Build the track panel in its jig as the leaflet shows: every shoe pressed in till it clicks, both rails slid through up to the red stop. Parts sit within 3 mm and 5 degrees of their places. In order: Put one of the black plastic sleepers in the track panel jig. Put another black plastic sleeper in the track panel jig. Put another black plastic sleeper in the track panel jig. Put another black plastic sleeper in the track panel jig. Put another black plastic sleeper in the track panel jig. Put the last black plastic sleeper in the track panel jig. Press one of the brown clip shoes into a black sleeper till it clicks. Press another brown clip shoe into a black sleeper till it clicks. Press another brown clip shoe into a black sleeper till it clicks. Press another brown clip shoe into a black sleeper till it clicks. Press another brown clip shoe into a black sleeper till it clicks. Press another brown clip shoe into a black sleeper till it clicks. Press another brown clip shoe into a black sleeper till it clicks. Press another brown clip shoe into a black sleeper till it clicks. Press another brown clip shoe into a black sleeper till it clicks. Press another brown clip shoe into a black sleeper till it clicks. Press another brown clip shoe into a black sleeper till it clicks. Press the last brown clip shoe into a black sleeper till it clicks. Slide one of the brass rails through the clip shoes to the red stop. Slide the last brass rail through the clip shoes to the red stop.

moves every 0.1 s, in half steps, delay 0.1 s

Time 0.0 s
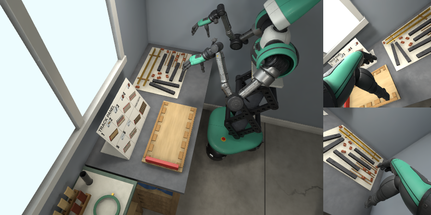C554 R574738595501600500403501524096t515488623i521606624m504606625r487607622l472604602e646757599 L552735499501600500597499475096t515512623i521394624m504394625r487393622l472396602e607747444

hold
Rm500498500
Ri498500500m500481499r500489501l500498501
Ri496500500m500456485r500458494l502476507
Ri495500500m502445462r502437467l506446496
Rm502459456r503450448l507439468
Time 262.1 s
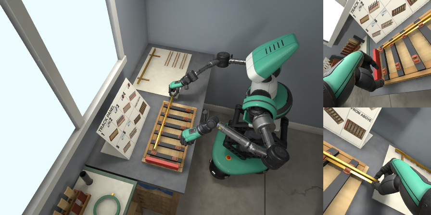C554 R521801500490598485404494526000t516539624i517555625m507545563r490543556l478542551e614765558 L536777392494598480600505497018t514476625i515430626m506457574r490460566l479461559e635741355

R486500449493500503500
R488500453493500503500
R491500460e490494472
R491500470496498502500e492488480
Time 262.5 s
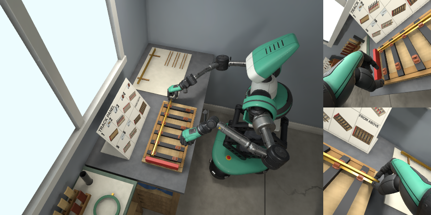C554 R518801490489598481404494527000t516539624i517555625m507545563r490543556l478542551e611766550 L536777392494598480600505496018t514476625i515430626m506457574r490460566l479461559e635741355

R494500477e495486487
R497500483497500501500e496488492
R498500489e497488493
R498500492e498494496
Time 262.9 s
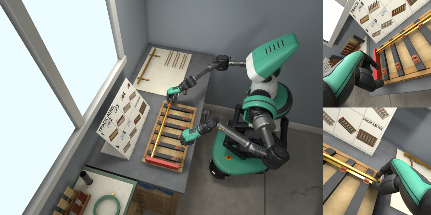C554 R517801486488597480404494527000t515539623i517555625m507545563r490543556l478542551e610763547 L536777392494598480600505496018t514476625i515430626m506457574r490460566l479461559e635741355

Re499496497
hold
hold
Rt503508497i501490496 L494500520501502498500
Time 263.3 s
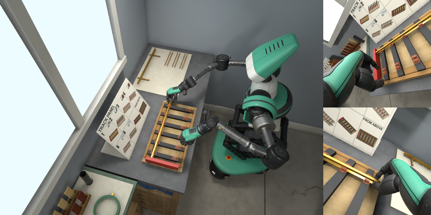C554 R516801486488597480404494527000t514539623i517555625m507545563r490543556l478542551e610762546 L536777392494598480600505496018t514476625i515430626m506457574r490460566l479461559e635742355

Rt501503499i500497499e499490502 L487504544503502499500
R499498494t500499500i500501500 L478508572506504502500
R499496497t500499500 L471508592509506501500
R501494498t500498500i500501500 L467508613511508502500
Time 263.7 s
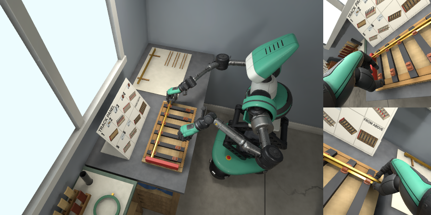C554 R516801485488597479404494526000t514538623i516557626m507545563r490543556l478542551e609761546 L533778402494598483600505495018t514476625i515430626m506457574r490460566l479461559e628743355

R502492501t500498500i500502500 L465510626511510502500
R501484503t501494500i500506499m500500502r500499501l500499501 L463512632511510502500
R501474503t501488501i499513499m500501504r500500503l500500503 L463512632512510503500
R500462510i499511500m500499505r500499504l500499504 L462512631512508503500
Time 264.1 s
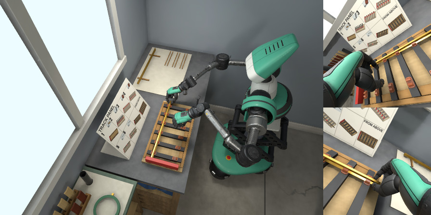C554 R516799485488597480404494526005t514533623i516561625m507545564r490543557l478541552e609760546 L526780427492599491599507489018t514476625i515430626m506457574r490460566l479461559e607750361

R501454520i499506500m499498507r500497505l501497504 L463510629513508502500e403542572
R502458554503500499500m499498507r500498505l501498505 L463510632512508501500e410536579
R501466588507502500500r500499505 L463510632511510502500
R501482619509502501500 L463514632511510502500
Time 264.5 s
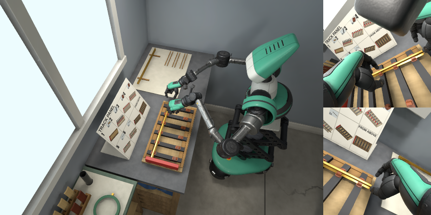C554 R517791492488597481404493526017t515524624i515570625m506543572r490540563l479539557e610756549 L518782454491600500598509484018t514476625i515430626m506457574r490460566l479461559e587759375

R501490634510502500500m500500502r500500502l500500502e530494576 L462510631512510503500
R504496640512504501500l500500501e536494575 L463510629512508503500
R504496640512504501500r500500501e538494569 L463510629512508503500
R504496640513502499500m500501500e539496560 L463510629512508503500
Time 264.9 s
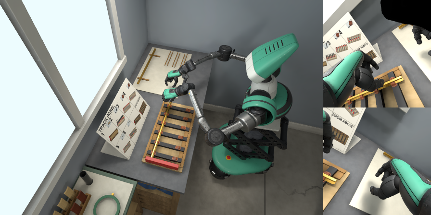C554 R517789519487598488404491528018t515524624i515571625m506543574r490540566l479539560e616756564 L511785481491599508597511478018t514476625i515430626m506457574r490460566l479461559e574765395

R502498642513502499500e538498555 L463514629513510502500
R501496641512504501500e537496549 L461512628513510502500
R501498641512504501500 L461512628513508502500
R504496640513504499500 L461510628512508503500
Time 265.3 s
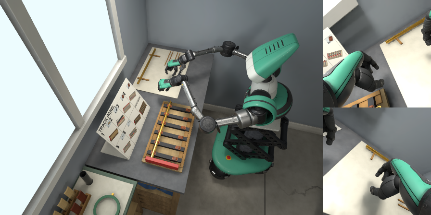C554 R517789548487599497405488529018t515524624i515571625m506544574r490540566l479539560e624755576 L504787508492598516595513473018t514476625i515430626m506457574r490460566l479461559e567767416

R504496640513504499500 L462514627511508502500
R504496640512504501500 L467526606509506501500
R502496639512502501500e523494520 L474540581508504503500
R502498639512502501500e516492516 L482542548505502503500
